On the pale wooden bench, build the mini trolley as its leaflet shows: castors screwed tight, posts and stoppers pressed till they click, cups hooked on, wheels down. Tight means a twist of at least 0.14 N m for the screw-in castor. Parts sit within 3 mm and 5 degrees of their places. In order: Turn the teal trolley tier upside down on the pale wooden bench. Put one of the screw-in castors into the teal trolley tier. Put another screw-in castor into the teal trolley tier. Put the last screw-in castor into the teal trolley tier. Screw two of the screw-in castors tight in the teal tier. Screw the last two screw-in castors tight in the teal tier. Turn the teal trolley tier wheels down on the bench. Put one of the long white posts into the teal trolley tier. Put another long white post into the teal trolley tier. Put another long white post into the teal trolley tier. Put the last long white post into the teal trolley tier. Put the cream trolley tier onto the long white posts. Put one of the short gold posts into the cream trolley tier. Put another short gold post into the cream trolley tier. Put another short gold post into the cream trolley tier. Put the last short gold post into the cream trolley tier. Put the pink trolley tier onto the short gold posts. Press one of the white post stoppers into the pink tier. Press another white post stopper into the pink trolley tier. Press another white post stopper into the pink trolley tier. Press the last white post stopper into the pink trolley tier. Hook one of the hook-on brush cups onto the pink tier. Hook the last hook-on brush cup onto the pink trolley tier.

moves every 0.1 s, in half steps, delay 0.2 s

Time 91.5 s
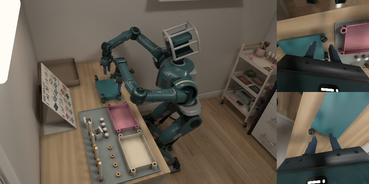C538 R450736608501600500459501409042e502675665 L480737561498600500504500400042e511696493

R433520496499476502500 L500500500501400498500
R461520499499488502500 L500498500501400498500
R483518498501494503500e494502486 L500498500500398500500
R496510500e499496497 L500498500500400500500
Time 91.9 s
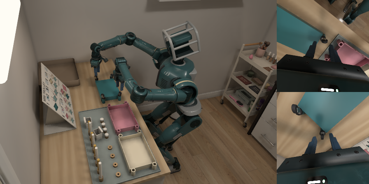C538 R433739608501600500480500402042e493681652 L481737561499600500569500428042e511694493

L502498501503398499500
L500498500503398499500
L501498498501400498500
L500498500501400498500
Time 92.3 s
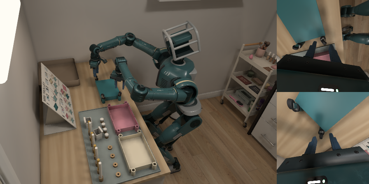C538 R432741608500600500482500402042e493681651 L481737561499600500600501492042e511692494

L500500500500400500500e504482500
L500502500500404500500
L500504500502410501500
L500512500503428499500
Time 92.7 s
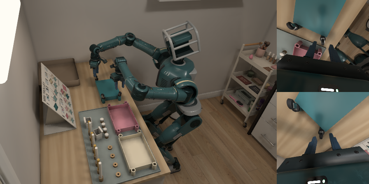C538 R432741608500600500481500402042e493681651 L481737561499600499581501559042e512690493

L500518500501448498500
L500522500500470500500
L499518502500486500500
L500510500500496500500
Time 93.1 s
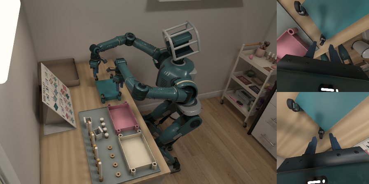C538 R432741608500600500481500402042e493681651 L481739561500600499545501589042e512689493

hold
hold
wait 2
R501508503500500500496 L501508498500500500496
R502516505 L502520496
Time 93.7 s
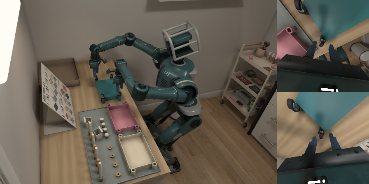C538 R432741608500600500481500402042e493681651 L481741561500600499542501591042e512690493

R503532508 L502536496
R502540505498500499500 L501544498
R501540503 L500542500
R500534500 L500536500
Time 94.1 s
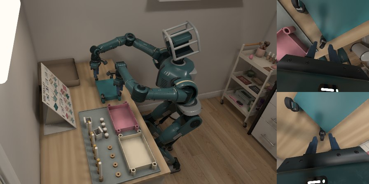C538 R432745609500600500481500402038e493683652 L481746560500600499542501591038e512692492

R500522500 L500524500
R500514500 L500514500
L498506499
hold
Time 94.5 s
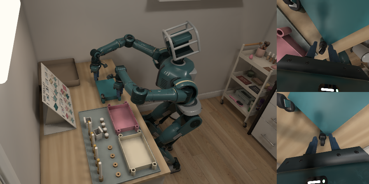C538 R432751609500600500481500402038e492686653 L481753560500600499542501591038e511695492

R500500500 L500500500
R500500500500500500462 L500500500503500499462
hold
L500500500500500500500
hold
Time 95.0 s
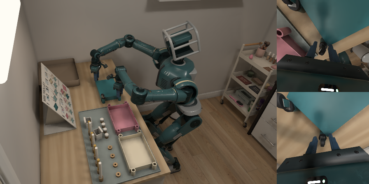C538 R432752609500600500481500402033e492686653 L481753560500600500542500591034e511696492

hold
hold
R500500500500520500500 L500500500500522500500
R500502500500558500500 L500502500499560502500
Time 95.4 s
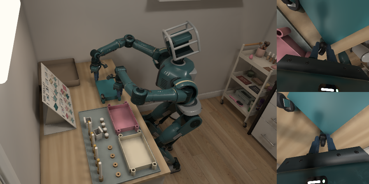C538 R432752609500600500481500402024e492686653 L481753560500600500542500591024e511696491

R500504500500586500500 L500504500499588502500
R500504500500596500500 L500504500499598502500
R500506500498596499500 L500504500499600502500
R500506500498596499500 L500504500499600502500
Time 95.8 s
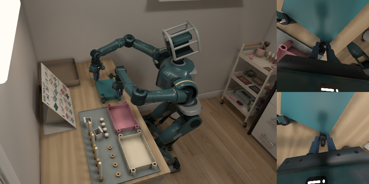C538 R432752609500600500442500419024e492686653 L481753560500600500577500564024e511697491

R500504500498596499500 L502504501499600502500
R500504500500596500500 L502504501499600502500
R499504502500596500500 L500504500499600502500
R499504502498598499500 L500504500498602504500
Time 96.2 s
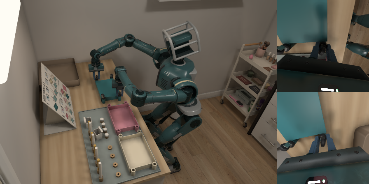C538 R432752609500600500403500474024e492685652 L481754560500600501600500497024e511699491

R501502503498598499500 L500504500498602504500
R501502503500598500500 L502504501499600502500
R500504500500598500500 L503504499499600502500
R500504500500596500500 L501504498499602502500
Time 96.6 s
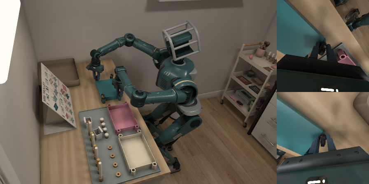C538 R433752609500600500409500542024e492683651 L481754561500600500573500432024e511700491

R499504502500596500500 L501504498499602502500
R499504502498598499500 L501504498499600502500
R499504502498598499500 L501504498499600502500
R497504501498596499500 L501504498499600502500
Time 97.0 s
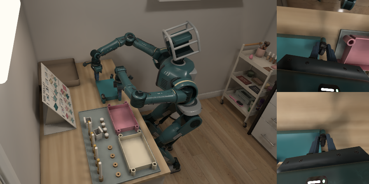C538 R433752609500600500457500590024e493681650 L481754561500600500510500401024e511701492

R497502501500596500500 L502504496499602502500
R498502499500598500500 L500504496499600502500
R498502499500598500500 L500504496497598501500
R497504501498596499500 L500504496497568501500
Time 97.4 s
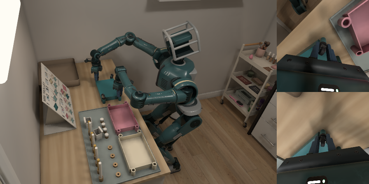C538 R433752609501600500525500597024e493680649 L481754561500600501442500418024e511703492

R497504501497596501500 L501504498499530502500
R497504501499598502500
R497502501499598502500 L499504497498500499500
R497502501499596502500
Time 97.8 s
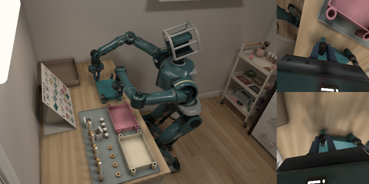C538 R433752609501600500581499559024e493678647 L481754561500600501415500447024e511703491

R497502501500596500500
R497504501500598500500
R497504501499598502500
R497504501499596502500
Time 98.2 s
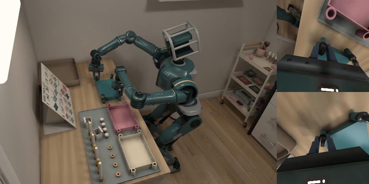C538 R433752609501600500600499493024e494675645 L481754561500600501415500447024e511703492

R497502501500572500500
R496502500500536500500
hold
hold
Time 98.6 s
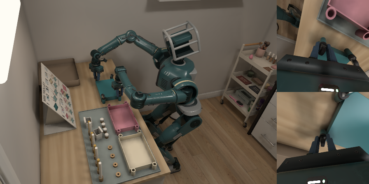C538 R433752609501600500580499440024e494673643 L481754561500600501415500447024e511703492

R500500500500500500500 L500500500500500500500
hold
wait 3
R500500500500500500521 L500500500500500500521
hold
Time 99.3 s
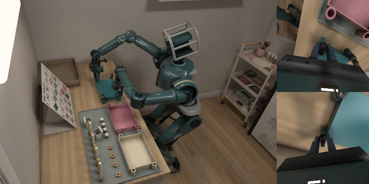C538 R433752609501600500579499438024e494673643 L481754561500600501415500447024e511703491

hold
hold
hold
hold
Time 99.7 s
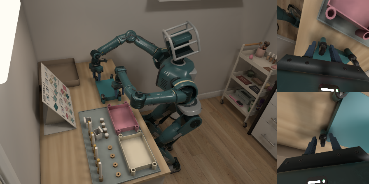C538 R433752609501600500579499438045e494673643 L481754561500600501415500448045e511703491

R500502500500476500500e496514513 L500502500500478500500
R500504500500430500500e490544539 L501504498498434499500
R499504502500394500500e486564551 L501504498499398497500
R498502504500382500500 L500502500501386498500
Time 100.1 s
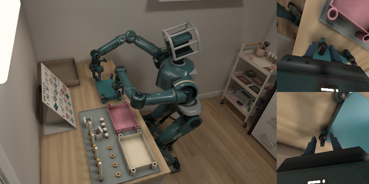C538 R433752608501600500586499449045e494674644 L481754561500600500421500438045e511703491

R497500501502380501500 L498500499501384498500
R498500499502378501500 L501500498501384498500
R500500500500378500500 L500500500501384498500
R502500501500378500500 L500500500500384500500
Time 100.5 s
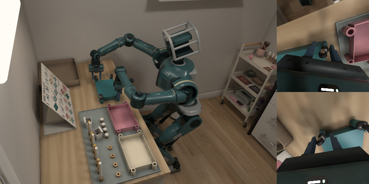C538 R432753609501600500595499530045e492683651 L481754560500600500491500400045e511703492

R500500500500376500500 L500500500500382500500
R500500500502378501500 L500500500501382498500
R500502500502378501500 L500500500501382498500
R500500500500376500500 L498500499501384498500
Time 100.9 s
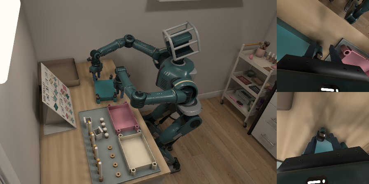C538 R432753609501600500538500593045e492686652 L481754561500600500567500426045e511702491

R500500500500376500500e500506504 L500500500501384498500
R500500500500378500500 L500502500501382498500
R500500500500378500500 L500500500501382498500
R500502500500378500500 L500500500501384498500
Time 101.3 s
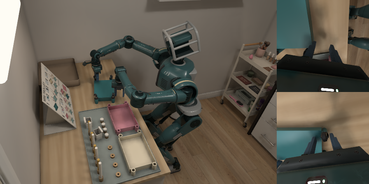C538 R432753609501600500453500588045e491689653 L481754560500600500600500500045e511701492

R500502500500376500500 L500500500500384500500e502490496
R501500498502376501500 L500500500500384500500
R500500500502378501500 L500500500501382498500
R500502500500378500500 L500500500501384498500
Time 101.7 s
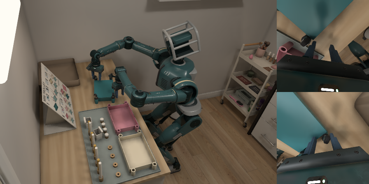C538 R432753609501600500402501520045e491691654 L481754560500600500567500574045e511700491

R500500500500378500500 L500500500501384498500
R500498500500378500500 L500500500501384498500e502486501
R500500500500378500500e499502497 L500500500501384498500
R500500500500376500500 L500498500501382498500
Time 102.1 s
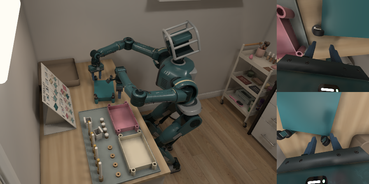C538 R432753609500600500422500438045e491693655 L481754560500600500490500600045e511699491

R500500500501378503500 L502498501501384498500
R500502500502378501500 L500500500501384498500
R500502500502400501500 L500502500501384498500
R500498500500444500500 L500500500501382498500
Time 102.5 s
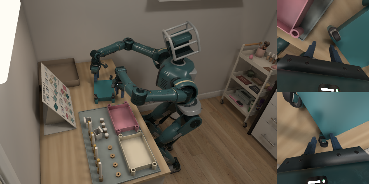C538 R432753609500600500498500400045e491694655 L481754560500600500420500559045e511696491

R500498500500482500460 L500500500501404498460
R500500500500498500460 L499500502500448500460
R500502500500502500460 L500500500500484500460
L500500500500498500466
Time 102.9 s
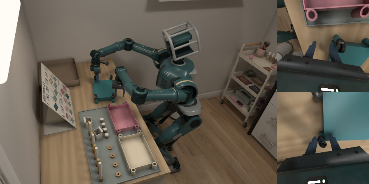C538 R432752609500600500533500406035e491695655 L481754560500600500400500491039e512695491

hold
hold
hold
hold
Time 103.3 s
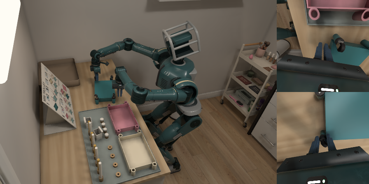C538 R432753609500600500532500405024e491695655 L481754560500600500401500488003e512695492

hold
hold
L500492500500500500510
L500482500500500500509
L499466497
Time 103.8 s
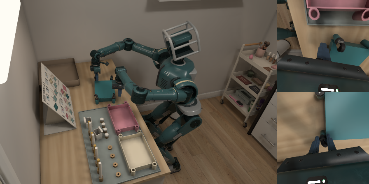C538 R432753609500600500532500405024e491695655 L481754560500600500401500488000e512695492

L494454495498500499533
L482450487
L472458480
L463470471
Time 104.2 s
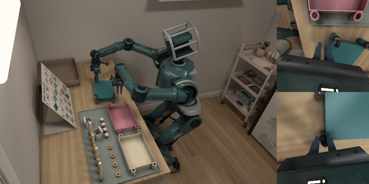C538 R432753609500600500532500405024e491695655 L480747560500600500401500488016e512692492

L459484469
L466492474
L477498484
hold
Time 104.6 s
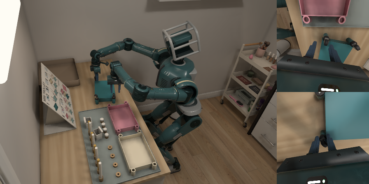C538 R432753609500600500532500405024e491695655 L473741554500600500401500488041e513689491

hold
L500500500
hold
L500500500500500500497
L501508498
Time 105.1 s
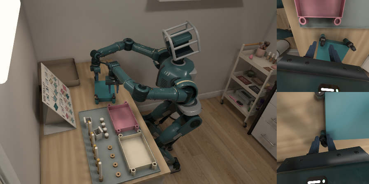C538 R432753609500600500532500405024e491695655 L471741553500600500401500488041e513690491

L501518498
L501534498
L500544500
L500544500502500501500
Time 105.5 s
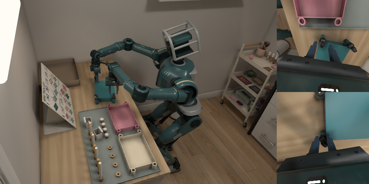C538 R432753609500600500532500405024e491695655 L471743552500600500401500488038e513690491

L500536500
L500524500
L500514500
L500508500
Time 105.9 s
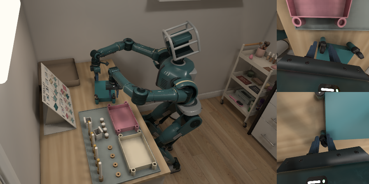C538 R432753609500600500532500405024e491695655 L471752552500600500401500488038e512695490

hold
hold
L500498500500500500462
hold
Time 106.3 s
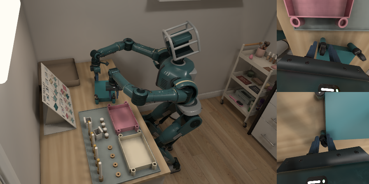C538 R432753609500600500532500405024e491695655 L471753552500600500401500488038e512696489

hold
hold
hold
hold
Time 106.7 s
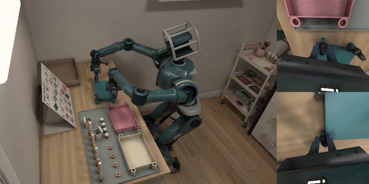C538 R432753609500600500532500405024e491695655 L471753552500600500401500488024e512695489

R500500500498548499500 L500500500500550500500
R500500500498596499500 L500500500499598502500
R500500500498618499500e501490498 L500502500499620502500
R500502500498622499500 L500500500499622502500
R497500501497622501500 L500500500498622504500
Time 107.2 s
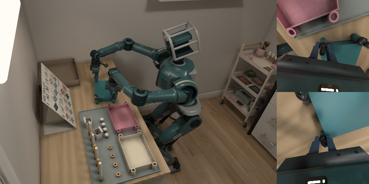C538 R433753609501600500490500401024e491695655 L471753552500600501405500531024e512696489

R497500501499622502500 L500500500498622504500
R499502502499622502500 L501500498501622503500
R499502502499622502500e502488501 L501500498501622503500
R498500504499622502500 L499500497501622503500
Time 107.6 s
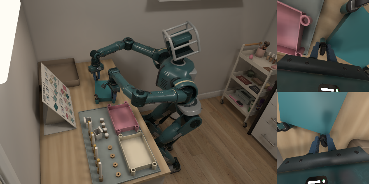C538 R433753609501600500418501443024e491693654 L471753553500600500463500593024e512698490

R496500503499622502500 L500500500499622502500
R497500501500622500500 L500500500499622502500
R499500502500622500500 L500500500499622502500
R500500500500622500500e502488496 L501500498499622502500
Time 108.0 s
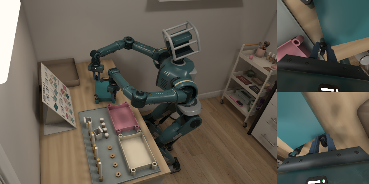C538 R432753609501600499404501527024e491691654 L471753553500600500547500588024e512700489

R500500500500622500500 L500500500499622502500
R501500498500622500500 L498502499500624504500
R501500498500620500500e501486494 L498502499500622504500
R501500498498622499500 L498502499500622504500
